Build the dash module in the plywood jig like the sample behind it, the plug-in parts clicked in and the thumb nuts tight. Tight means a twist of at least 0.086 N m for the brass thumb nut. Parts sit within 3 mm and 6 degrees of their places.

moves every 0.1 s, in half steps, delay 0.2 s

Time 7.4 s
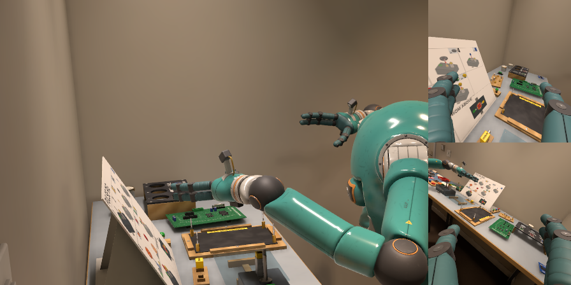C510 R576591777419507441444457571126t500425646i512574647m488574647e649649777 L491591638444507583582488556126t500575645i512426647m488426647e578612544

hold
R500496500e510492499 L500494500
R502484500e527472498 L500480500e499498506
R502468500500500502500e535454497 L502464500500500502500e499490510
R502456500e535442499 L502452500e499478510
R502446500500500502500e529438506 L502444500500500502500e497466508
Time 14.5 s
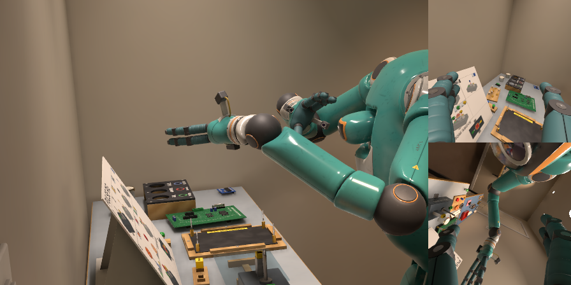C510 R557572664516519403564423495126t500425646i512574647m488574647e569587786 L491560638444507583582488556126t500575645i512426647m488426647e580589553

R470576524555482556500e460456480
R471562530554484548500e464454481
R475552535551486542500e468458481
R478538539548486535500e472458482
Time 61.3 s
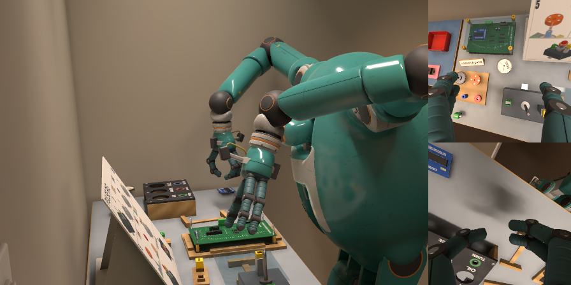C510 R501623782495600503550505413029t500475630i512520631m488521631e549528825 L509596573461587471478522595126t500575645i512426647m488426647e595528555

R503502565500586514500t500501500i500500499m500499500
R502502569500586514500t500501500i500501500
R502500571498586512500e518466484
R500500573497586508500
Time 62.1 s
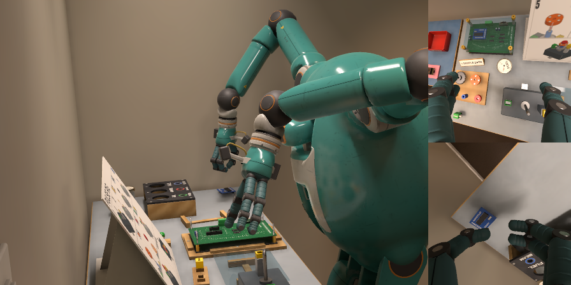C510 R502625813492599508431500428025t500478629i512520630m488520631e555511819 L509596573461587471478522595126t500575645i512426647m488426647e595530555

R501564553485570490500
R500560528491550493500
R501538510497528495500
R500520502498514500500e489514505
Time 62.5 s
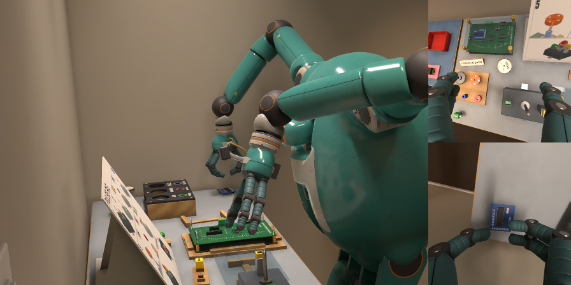C510 R502635822500600501407500464025t500478629i512520630m488520631e552521824 L508596574461587471478522595126t500575645i512426647m488426647e595530555

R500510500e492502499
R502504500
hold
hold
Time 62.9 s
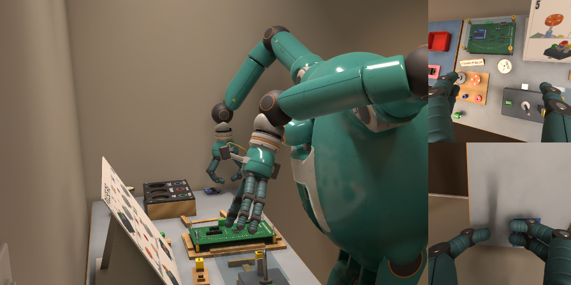C510 R503638822500600500405500470025t500478629i512520630m488520631e551523824 L509596573461587470478522595126t500575645i512426647m488426647e595529555

hold
R492498501502500500500e494500499
R485498504e488502498
R481498507504502499500e482498495
R479498507e479498491 Le500502500
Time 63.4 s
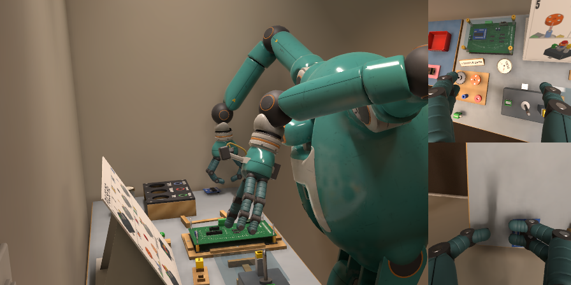C510 R501638822500600500405500469025t500478629i512520630m488520631e550523824 L509596573461587471478522595126t500575645i512426647m488426647e595529555

R477500505504500501500e477496491
R471498504504500503500e475498488 Le498494500
R465498507504502501500e466498485
R463498507504502501500e463496479 Le500492502
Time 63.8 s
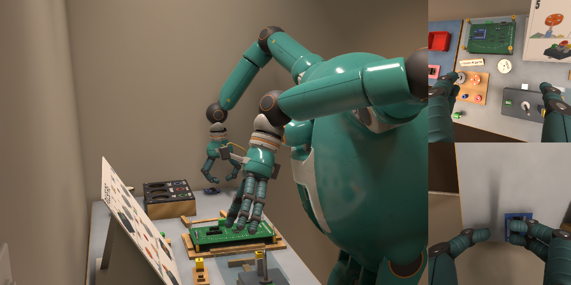C510 R497638824500600503405501470025t500478629i512520630m488520631e545523821 L509597573462588471478522595126t500575645i512426647m488426647e595530555

R473502504504502501500e465498477
R480498501e480494485 Le499484504
hold
hold
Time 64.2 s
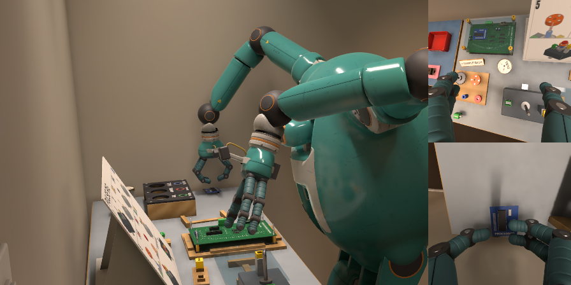C510 R490637825500600506404501471025t500478629i512520630m488520631e538522818 L508596573461587470478523595126t500575645i512426647m488426647e595528555

hold
hold
R499506504
R499512504e487502492
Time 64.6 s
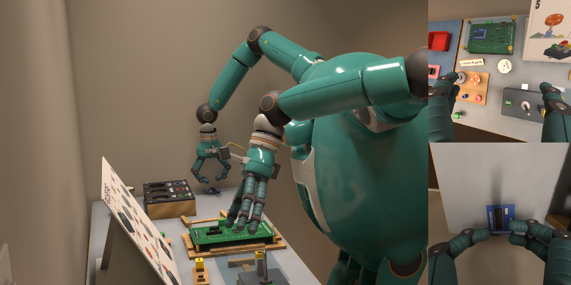C510 R489637825500600506404501471025t500478629i512520630m488520631e538522817 L509596573461587471478522595126t500575645i512426647m488426647e595529555

R501518504e479504489
R501524504e477508489 Le500500500
R499524504e477510489
R498520502e479510489
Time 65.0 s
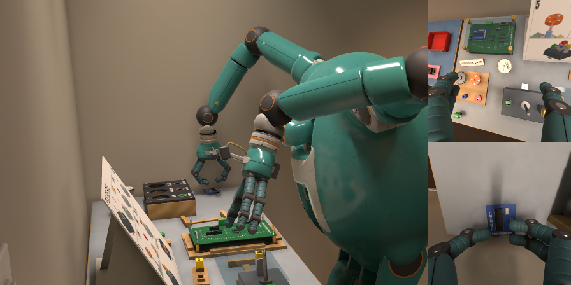C510 R490641826500600506404502471025t500478629i512520630m488520631e534523816 L509597573461587471478522595126t500575645i512426647m488426647e595530555

R500516500e483506490
R500510500e489502492
Re495500495
R502502500 Le500504498
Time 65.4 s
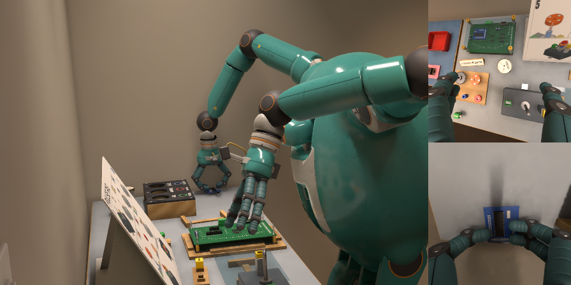C510 R489644826500600506404501471025t500478629i512520630m488520631e531525813 L508596573461587470478522595126t500575645i512426647m488426647e595529555

hold
hold
hold
Rt500504500i500497501m500496500
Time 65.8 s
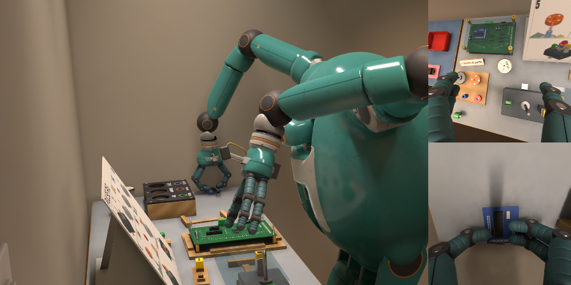C510 R489645826500600506404501471025t500478629i512520630m488520630e531525813 L509597573461587471478522595126t500575645i512426647m488426647e595529555

Rt500505500i500496501m500495500
hold
Rt500504500i500496501m500495500
Rt500498500i500496501m500495500
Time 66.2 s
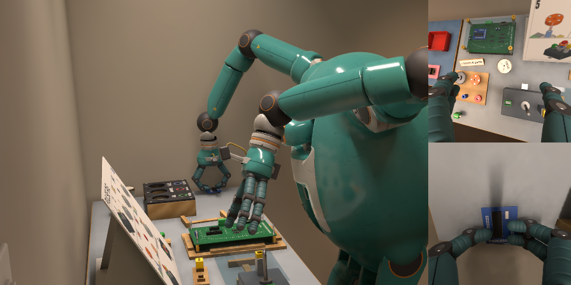C510 R489645826500600506404501471018t500482629i512517630m488516630e531525813 L509597573461587471478522595126t500575645i512426647m488426647e595529555

Ri500496501m500495500
Ri500496501m500495500
Ri500496501m500495500
Ri500496501m500495500
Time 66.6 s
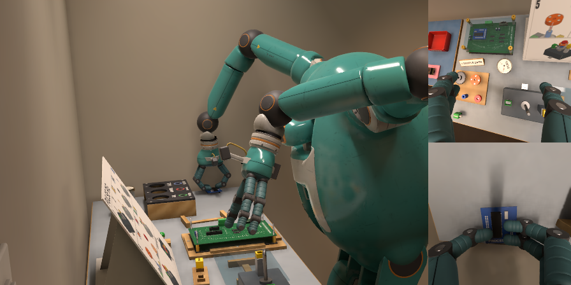C510 R489645826500600506404501471014t500480629i512512630m488510630e531525813 L509597573461587471478522595126t500575645i512426647m488426647e595529555

Ri500496501m500495500
Ri500496501m500496500
Ri500496501m500501500
Rt500504499i500501500m500499499
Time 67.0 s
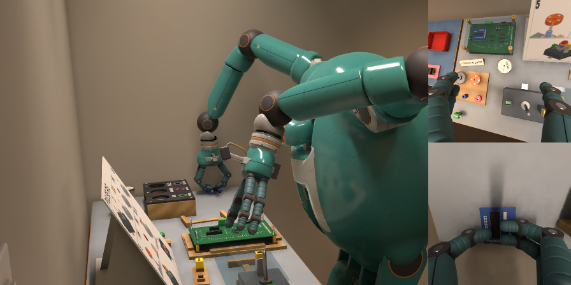C510 R489644826500600506404501471010t500479630i512507630m488506631e531525813 L509597573461587471478522595126t500575645i512426647m488426647e595529555

Rt500507498i500500499m500498498
hold
Ri500498499m500497499
Ri500497499m500496499
R498498500e497496495
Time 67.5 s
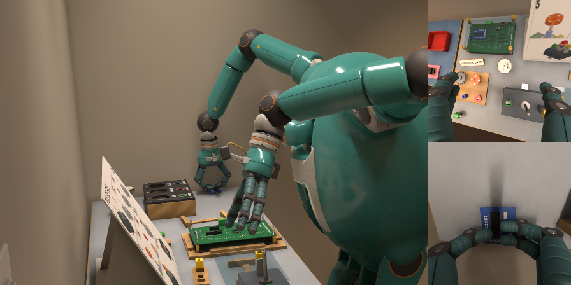C510 R490644826500600506404502471009t500481629i512508630m488507631e531525813 L509596573461587471478522595126t500575645i512426647m488426647e595529555

R498492500e497492493
R500484498e501486494 Le500504498
R501472496498500500500t500505498m500495497e505476495
R506452489498496498500e510458487 Le501510496
R508430483498492498500t500506497i500496498m500494496e521442483
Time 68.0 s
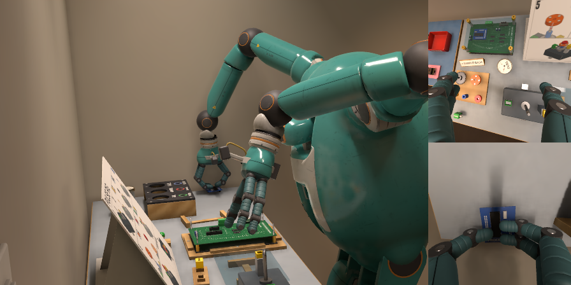C510 R490641825500600505404501471009t500482630i512508630m488507632e531521812 L509596574461587471478522595126t500575645i512426647m488426647e595531555

R517422478498474498500e533432482 Le502490502
R530426476498452498500
R537428469499436496500
R544430464499426496500
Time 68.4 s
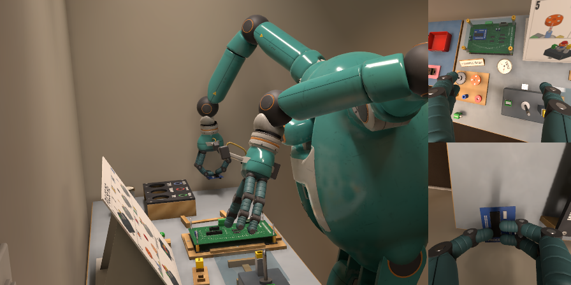C510 R492628822500600504409502458009t500482630i512508630m488507631e538508809 L509597573462587470478522595126t500575645i512426647m488426647e595529555

R544438458499418496500e562452489
R541450451499416496500e566470501 Le500502500
R532464444499416496500e557486508
R525476439499418496500e543496510 Le500496502
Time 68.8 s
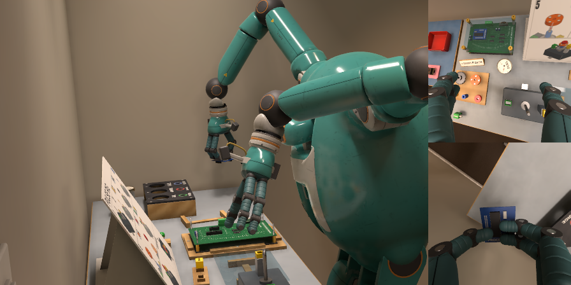C510 R502614814500600504445503416009t500482630i512508630m488507631e551497806 L509597573461587471478522595126t500575645i512426647m488426647e595530555

R517490434499418494500e521504511
R510500433497418495500
R503510436497418495500
R499518437497418495500
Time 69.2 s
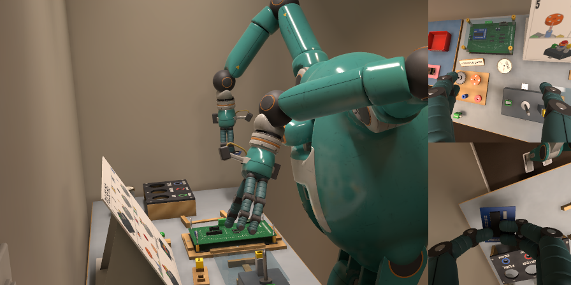C510 R507610799501600504512504401009t500482630i512508630m488507631e556498808 L509596573461587470478522595126t500575645i512426647m488426647e595529555

R499520437496418497500
R497520439496418497500
R497518439496418497500
R495518439496418497500
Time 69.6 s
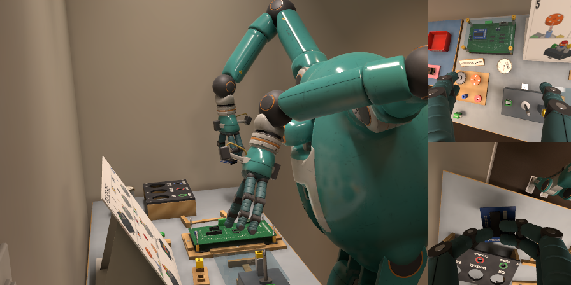C510 R507613787502600503561502421009t500482630i512508630m488507631e552506814 L509596573461587470478522595126t500575645i512426647m488426647e595529555

R496514443496422497500
R495510451496432497500e484660558
R494510455498438498500e476658541
R493512447498430500500 Le500502500
